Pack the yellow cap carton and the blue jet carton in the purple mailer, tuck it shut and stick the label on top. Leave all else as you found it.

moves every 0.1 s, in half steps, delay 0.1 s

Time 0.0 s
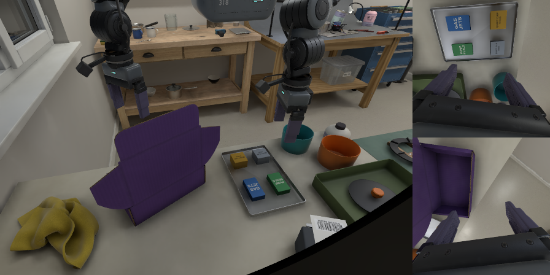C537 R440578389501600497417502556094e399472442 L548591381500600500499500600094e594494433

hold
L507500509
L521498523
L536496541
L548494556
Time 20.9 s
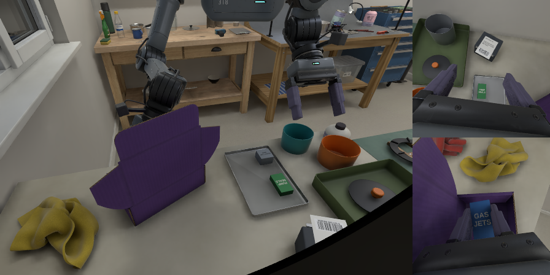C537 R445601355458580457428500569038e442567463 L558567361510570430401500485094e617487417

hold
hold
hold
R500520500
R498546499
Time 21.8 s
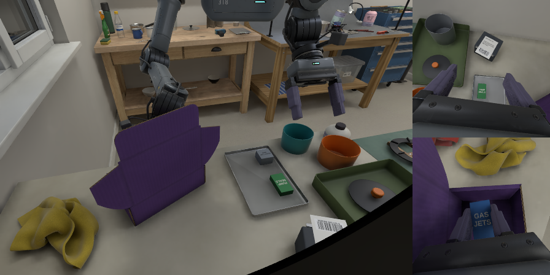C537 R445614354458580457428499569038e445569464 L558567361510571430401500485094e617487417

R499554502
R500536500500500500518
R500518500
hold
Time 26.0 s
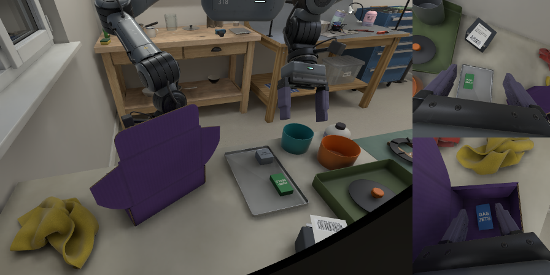C537 R447609356459580456428501569056e428523437 L551571364498575434404480481094e621491417

R480444550499508474500 L460522515508494535500
R474466559499510468490 L460522515508494535496
R472478560498510465500 L460522515508494535500
R476484553496508469497 L462520516508494535497
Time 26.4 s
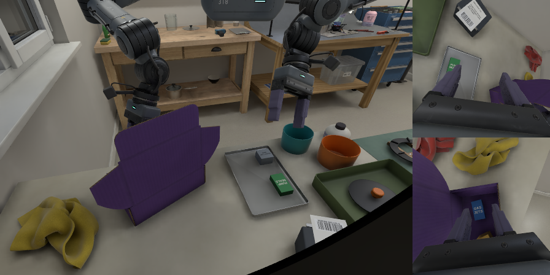C537 R442595368474586457434517573043e412518447 L541577368478577439415455473078e627498419

R480488542498506476500 L460518515508494535500e519528511
R489494526500504483500 L461518513508494535497
R494496511 L461518513510494536500
L462520516510494536496
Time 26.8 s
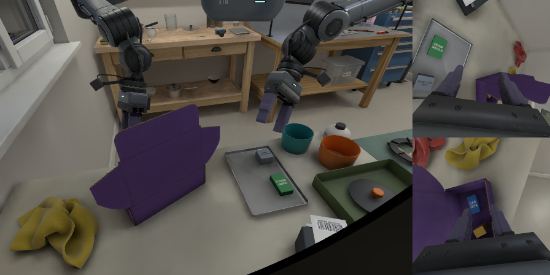C537 R439593375486589456440528575040e400516459 L532581371462573443431436465072e631505422

L463518514508494535500
L463518514508494535497
L463518514508494535500
L463516514508494535497
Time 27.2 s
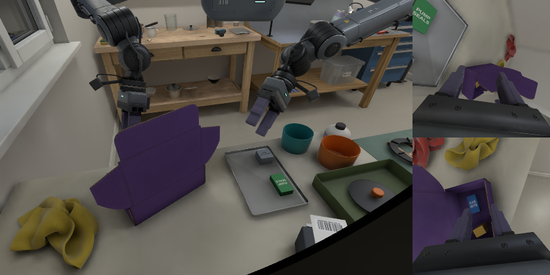C537 R439593375486589457440528575040e400516460 L524585374446564446452423457065e634514425

L463516514508494535500
L466514511507496532500
L472512511506496525500e495528507
L485506507503498516500
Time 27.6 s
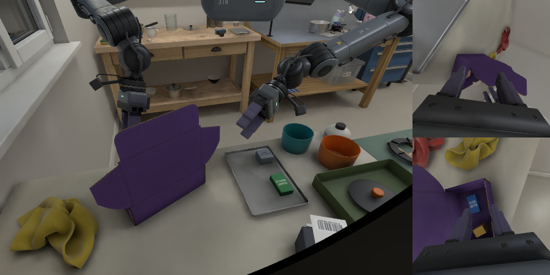C537 R439593375486589457440528575040e400516460 L516588377434553447474417451062e634524427

L495502502
L500502500500500500497
L500502500500500500497
hold
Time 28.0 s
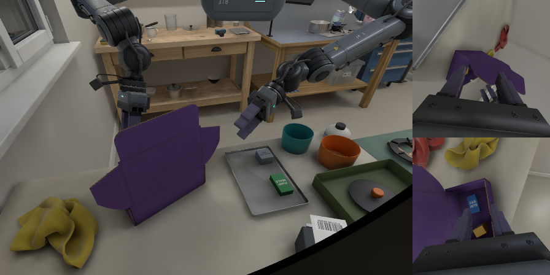C537 R439593375486589457440528575040e400516460 L515589377432550447478416450062e634526428

hold
hold
R495512496505500504500 L497500497506496507500
R491524490512500509500 L496500492512494513500
R488536485519500513500 L495500490518492520500
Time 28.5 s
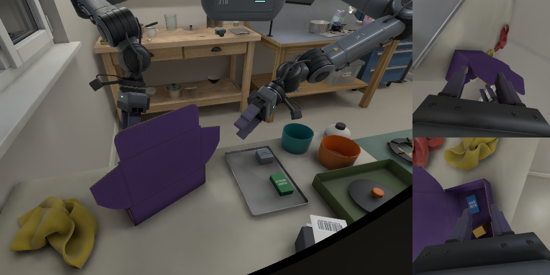C537 R438594375485589458440526576040e401516459 L515589377431550447480417448059e634527428

R483544483522500516500 L495500485523488525500
R481550482521500518500 L493500485524488528500
R480554484518500515500 L493500485524488528500
R483552487512500509500 L495500485523488525500
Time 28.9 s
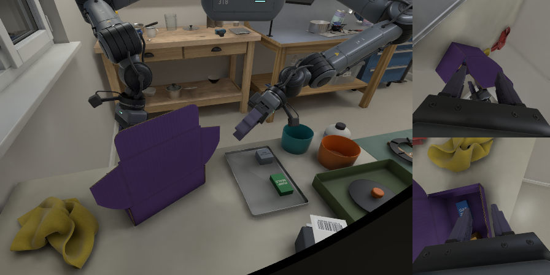C537 R435601372476592470438510578040e411519448 L514589375428546449496423436059e633531429

R486546491504500506500 L494500487523488525500
R490538492501500503500 L492500486524488528500
R493530495500500500460 L493500485524488528500
R495516496 L493500485524488528500e492516504
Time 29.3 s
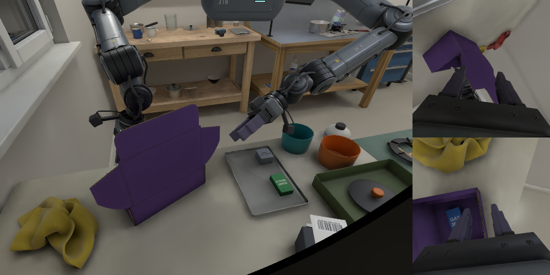C537 R432613369471593477438500579040e417523444 L512589371423539450520439423059e633535431

L493500485524488528500
L494500483523488525500
L495500485523488525500
L495500483522488527500
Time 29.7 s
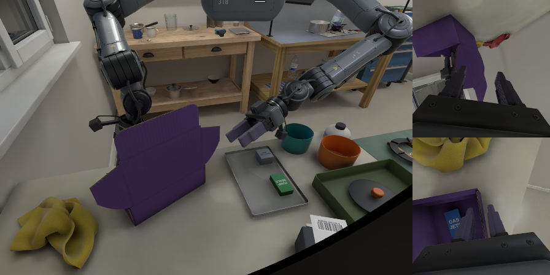C537 R431615368471593476438500579021e417524444 L511589367420532449538460416059e631539432

L495500485524488528500
L494500483524488528500
L493500485523488525500
L482502498518492520500
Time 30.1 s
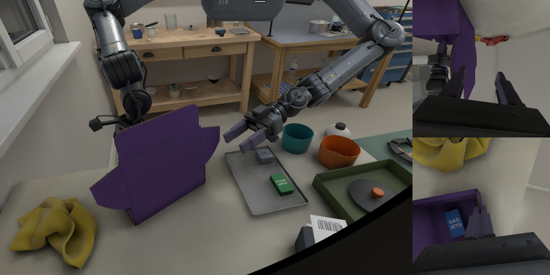C537 R431615369471593476438500579003e417524444 L509589364419526447550482415059e628545435

L471500511513494516500
L466498522507496509500
L465500532e484510498
L460500528
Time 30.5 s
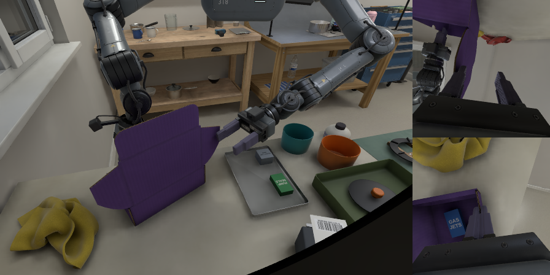C537 R431615369471593476438500579003e417524444 L504589365419521445556500417059e624550436

L452500521
L447500510
L448498498
L449498483
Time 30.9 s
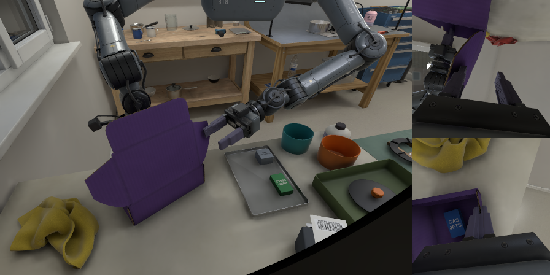C537 R431615369471593477438500579003e417524444 L495589370419521445556500417059e619552435

L453496472
L457494467
L459492466
L462494469
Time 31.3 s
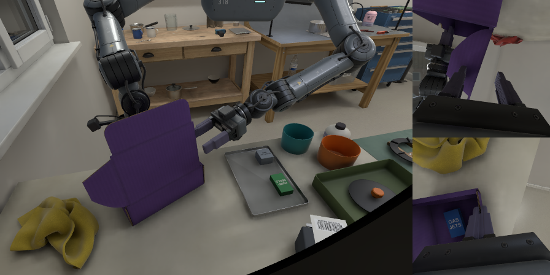C537 R431615368471593477439500580003e417524444 L486589366419521445556500417059e609553432

L469496474e463490484
L485496484
hold
hold
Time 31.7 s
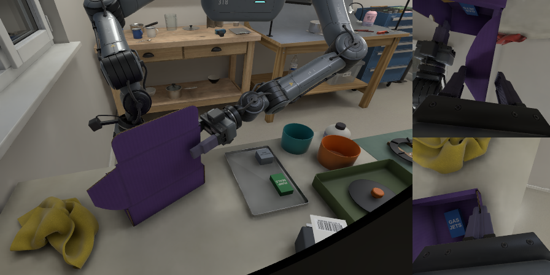C537 R431615368470592476439500579003e417524444 L478587360419521445556500417059e601552429

L501500498500498500460
L501500498500500500460
L500500500500500500460
hold
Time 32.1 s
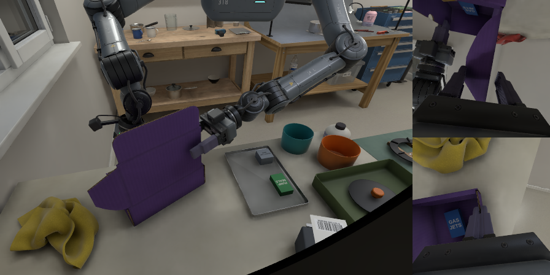C537 R431615368470592476439500579003e417524444 L478587360419521445556500417059e601552429

hold
L501502498500500500460
L501502498500500500464
hold
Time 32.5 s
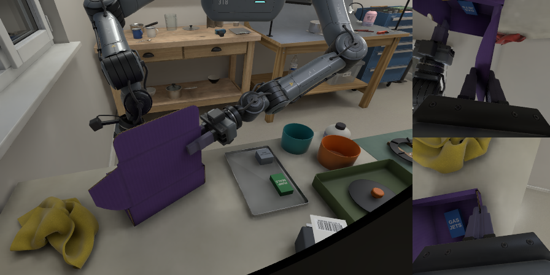C537 R431615368470592476438500579003e417524444 L479587360419521445556500417014e601552429

hold
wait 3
R502502501503500499521
hold
hold
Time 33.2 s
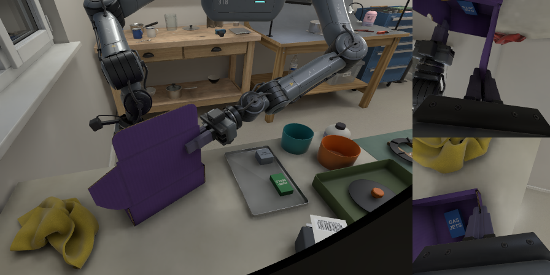C537 R431615368469592476438500579003e417524444 L479587360419521445556500417009e601552429

hold
hold
hold
R498486499
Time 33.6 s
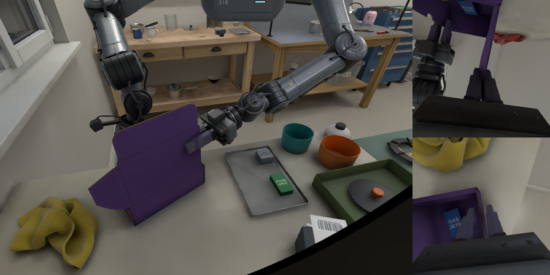C537 R431616369470593477438500579024e418524444 L479587360419520445556500417009e601552429

R497464497
R495442485496498494497e482466504
R496428471493496485500
R495428460491496478500
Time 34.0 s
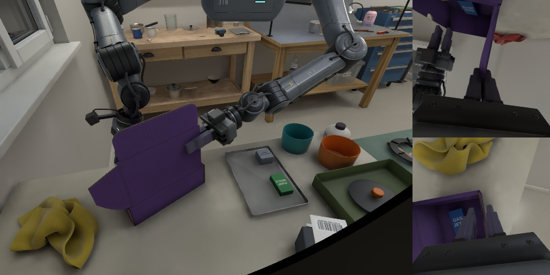C537 R431608367472593476438502578024e415520444 L479587360419520445556500417009e601552429

R498440452487494472493
R500450449486494467490
R500452447486494467500
R500450447486494467500
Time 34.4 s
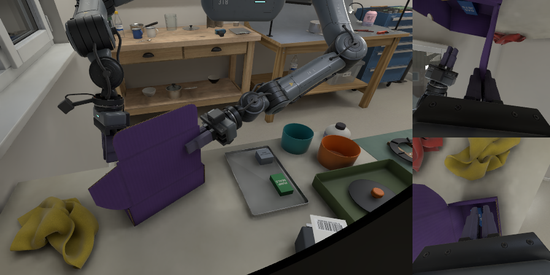C537 R430595358492594467437521575011e410515448 L479587360419520445556500417009e601552429

R500450449486494469500
R503450446484494469490
R507452441485494467500
R518456432488494470500
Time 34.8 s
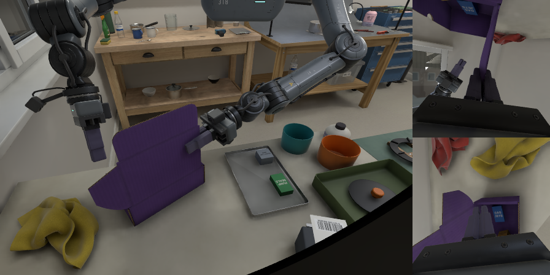C537 R431584346516589457442544569000e409513448 L479587360419520445556500417009e601552429

R533464421488496474500
R541476423490496479500 L500500500
R537494441494498487500
R532502452496500492500e591486450
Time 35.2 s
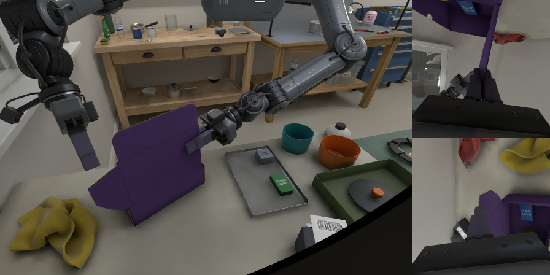C537 R437576330535580451450560562000e423511437 L478587360419520445556500417009e601552429

R528508457498500495500e599492455
R523520461497500497500e583514471
R519542471
R515558482
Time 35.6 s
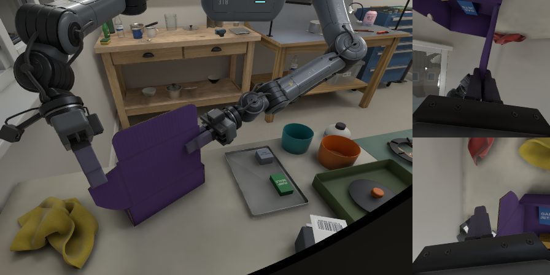C537 R443577321539577450452564560000e443510428 L478587360419520445556500417009e601552429

R511554487498500499500
R496536501
R476518514
R464506523e456482509
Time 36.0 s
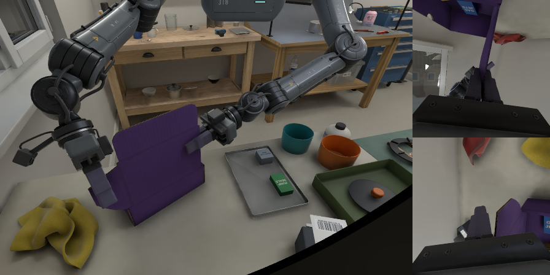C537 R446588318540577450452564560000e447519428 L479587360419520445556500417009e601552429

R464506536e427476520
R470506547e394480540
R478504556e379490558
R489502564e384498568 L500500500499494497500
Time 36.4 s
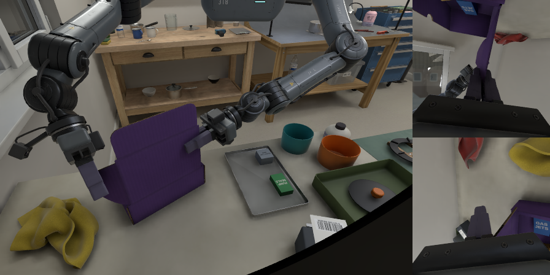C537 R439588324540576449453565560000e433515432 L478587360418521447554499416009e601551429

R503502567499500497500 L499500502495494496500
R507506562497500497500 L496502505490496492500
R505508555495498496500 L490502509483496487500
R501510545494498493500 L486504514479496482500
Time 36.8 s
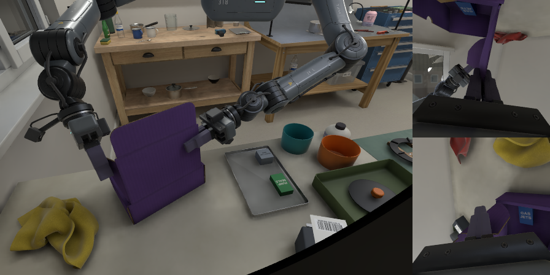C537 R438589338540576448453566559000e411516447 L478587361419521445555494417009e601551429

R494514538494500493500 L483506517477496481500
R490522533494500493500 L482508519474496478500
R485526531494498493500 L482512519472498477500
R483530528492498493500 L482514521470498476500
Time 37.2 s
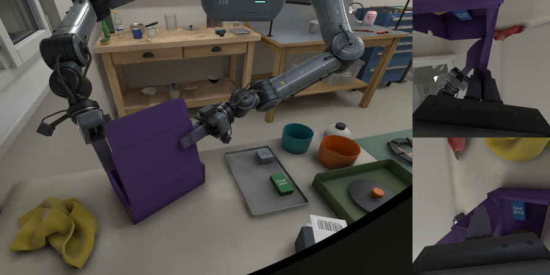C537 R437591346543571444456570556000e403519457 L474588366422521441554473420009e598552429

R483530524492498493500 L482516521471498474500
R484528520494498493500 L483516517476498478500
R487518512496500494500 L487514512481498482500e475496497
R486494514497500497500 L493510506489498490500
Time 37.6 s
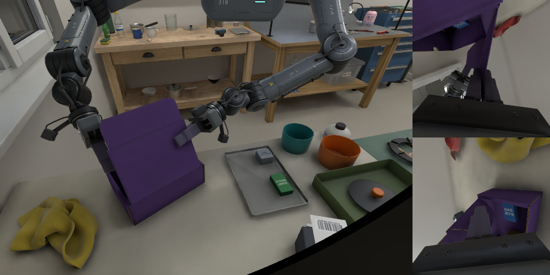C537 R433597351547566441459575551000e400523463 L471591370426521436548449429009e593552429

R484464520498500499510 L497504501496500494500
R485434531500500500507 L498504499
R491418542500498500513
R505414551
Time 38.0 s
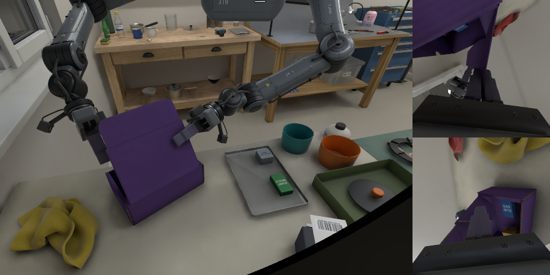C537 R430593354547564440460576551000e395519469 L470592371427520435545444431009e592551428

R520420556500500500524
R532424559
R540426555501500498513
R558434538
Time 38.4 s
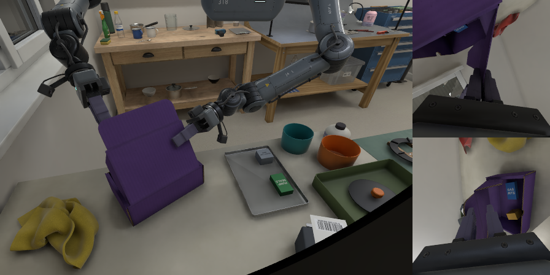C537 R433573367547564439460577550024e388511482 L470592371427521435545443431009e591551428

R577442516500498500512
R589452503e506486472
R591464497e511494464
R578496497e514508462
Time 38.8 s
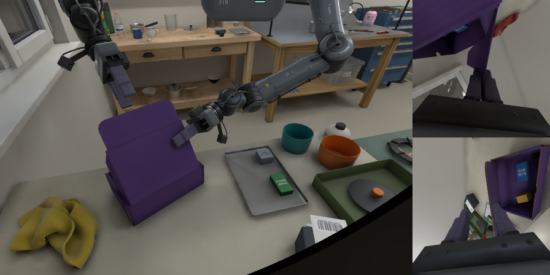C537 R446561372547564440460577550049e387508483 L470592371427521435545443431009e591552428

R564532500e514518467
R542546507e508518484
R524548515501500498500
R502546524
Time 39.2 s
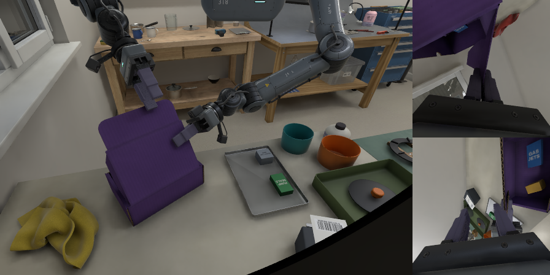C537 R463564372547564440460577550049e389510477 L470592371427521435545443431009e591551428

R485544531
R483552528500500500500
R488560521502500501503
R496568511
